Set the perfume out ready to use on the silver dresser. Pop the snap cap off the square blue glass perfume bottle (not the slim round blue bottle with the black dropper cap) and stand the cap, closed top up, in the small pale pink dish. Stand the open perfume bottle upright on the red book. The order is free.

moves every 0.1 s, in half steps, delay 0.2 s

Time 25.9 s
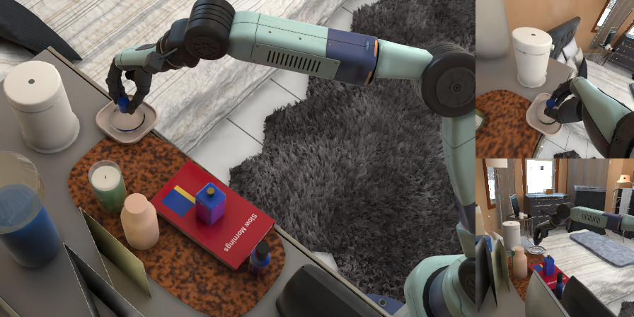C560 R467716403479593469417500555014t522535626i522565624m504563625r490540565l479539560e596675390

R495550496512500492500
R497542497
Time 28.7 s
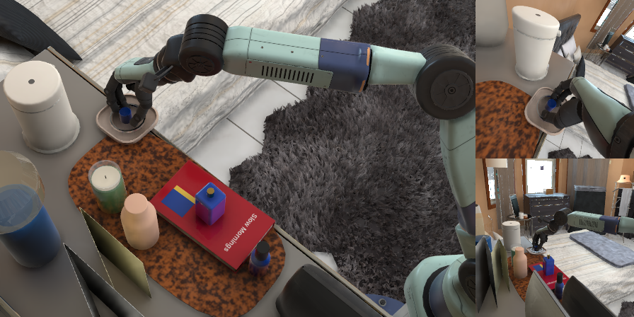C560 R466724403483595474417500556025t526527624i523574624m505562625r490540565l479539560e595675389

R516412500t497504501i499499501
R537412500493500505500t497504500i499498501
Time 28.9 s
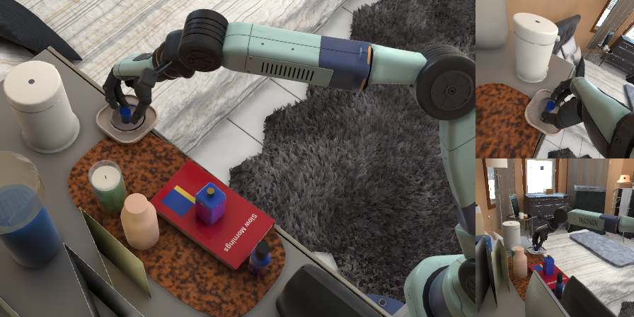C560 R466718403483595474417500556028t525525625i523574624m505563626r490540565l479539560e595674388

R561412499489500507500t498503499e563460493
R582416499487500510500t499502499i499499500
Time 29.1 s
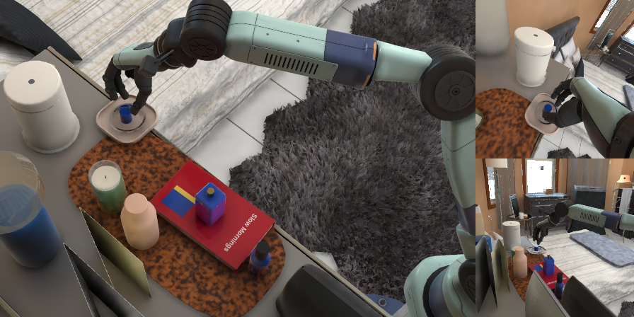C560 R468710403482595473417500556025t523528626i522573625m504563625r490540565l479539560e596673388

R593418498484500510500
R599420497484500510500
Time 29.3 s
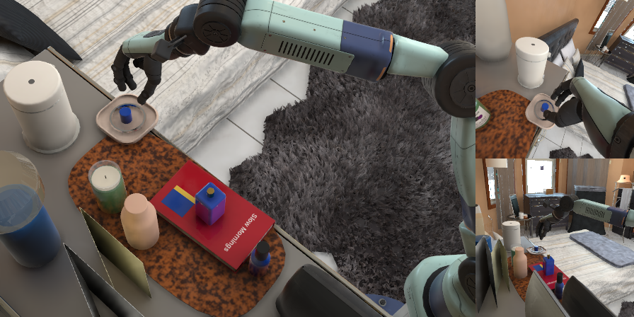C560 R475703403479593470417500556023t522530625i521572625m504563625r490540565l479539560e603669387

R596424497483500511500i500500501
R582434496485500508500
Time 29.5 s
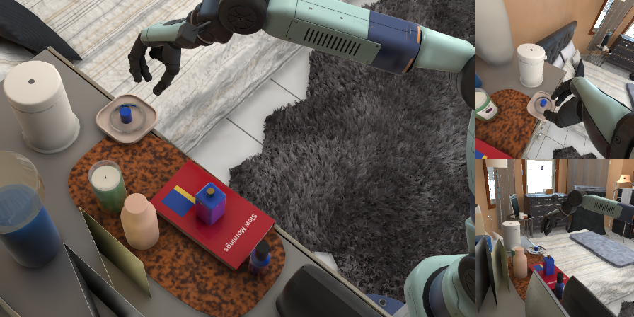C560 R483696403476591466417500556022t522530625i521572625m504563625r490540565l479539560e612665387

R564450499488498508500
R538470498
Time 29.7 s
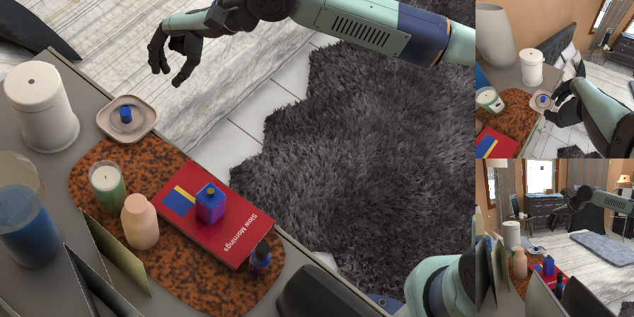C560 R491690402473588462417499556022t522530625i521572626m504563625r490540565l479539560e620662386

hold
R506496500498500499500
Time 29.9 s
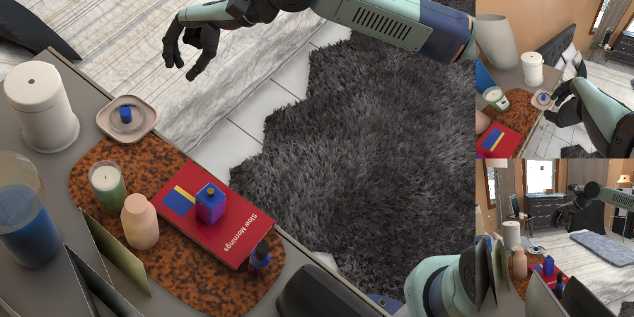C560 R495686402472587459417499556022t522530625i521572626m504563625r490540565l479539560e625661385

hold
hold
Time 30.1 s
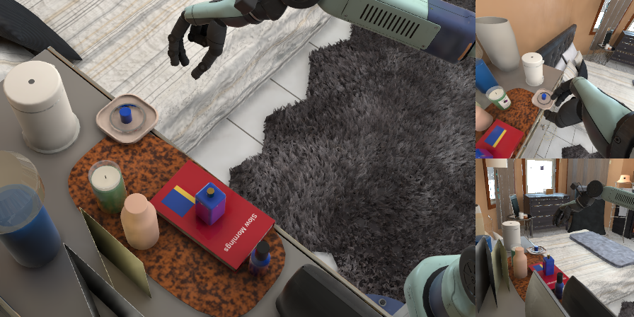C560 R495686402472587459417500556022t522530625i521572626m504563625r490540565l479539560e625661385

hold
hold
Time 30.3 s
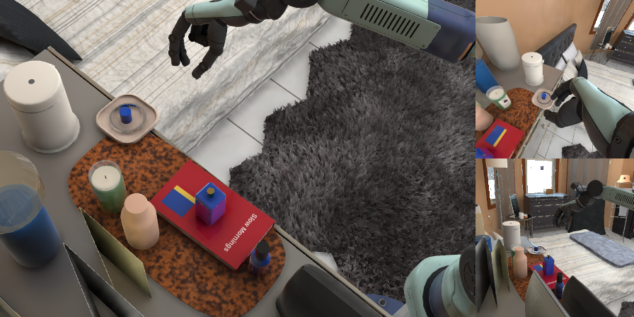C560 R496686402472587459417500556022t522530625i521572626m504563625r490540565l479539560e625661385

hold
hold
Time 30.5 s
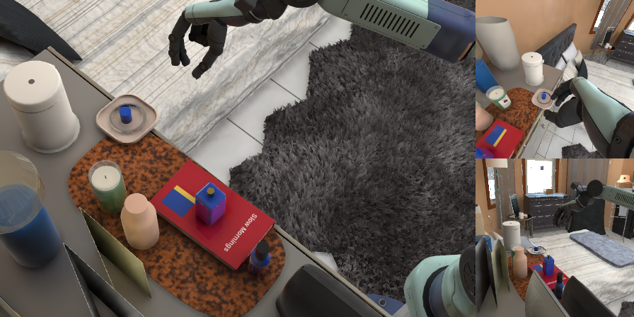C560 R496686402472587459417500556022t522530625i521572626m504563625r490540565l479539560e625661385

hold
hold
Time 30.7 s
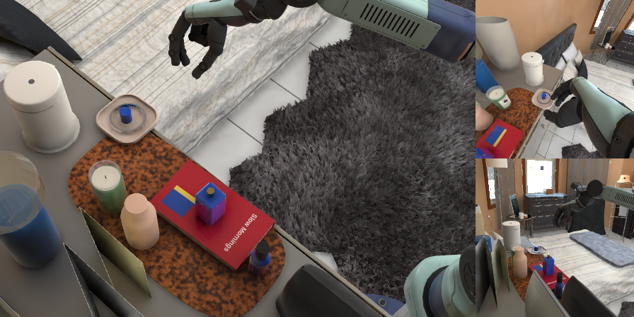C560 R496686402472587459417500556022t522530625i521572626m504563625r490540565l479539560e625661385

hold
hold
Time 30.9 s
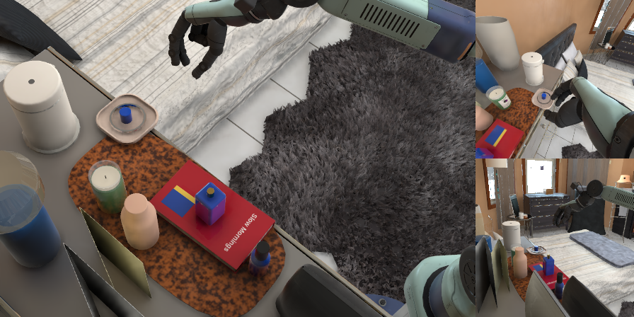C560 R495686402472587459417500556022t522530625i521572626m504563625r490540565l479539560e625661385

done
